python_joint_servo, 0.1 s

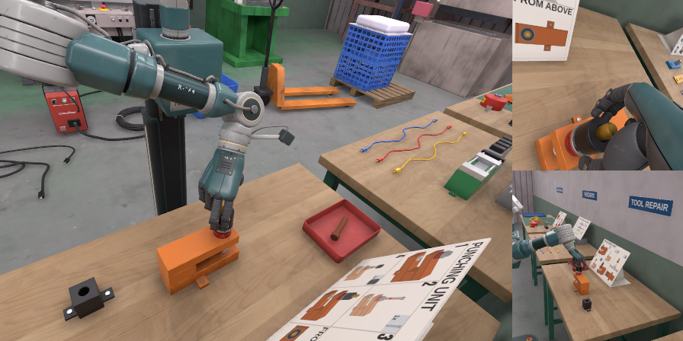R joints 118 27 -117 116 79 -93 131, 498 -84 154, -1 -2 -100, 68 -73 1, 51, tips 14 15 124, 24 80 125, 6 81 125, -10 40 63, -22 40 57. Torso joints 644. Base. Camera 831 -312 593, -59 52 -61, 57 81 14
arm.servo_j([2.053, 0.474, -2.034, 2.016, 1.377, -1.629, 2.284])
arm.gripper.move(0.051)
arm.move_thumb(0.014, 0.015, 0.124)
arm.move_index(0.024, 0.080, 0.125)
arm.move_middle(0.006, 0.081, 0.125)
arm.move_ring(-0.010, 0.040, 0.063)
arm.move_little(-0.022, 0.040, 0.057)
torso.move(0.644)
base.move(0.000, 0.000, 0.000)

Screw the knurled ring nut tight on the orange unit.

arm.servo_j([2.074, 0.635, -2.048, 2.146, 1.186, -1.394, 1.869])
arm.gripper.move(0.049)
arm.move_index(0.024, 0.078, 0.125)
arm.move_middle(0.006, 0.079, 0.125)
arm.move_ring(-0.010, 0.040, 0.065)
arm.move_little(-0.022, 0.039, 0.059)
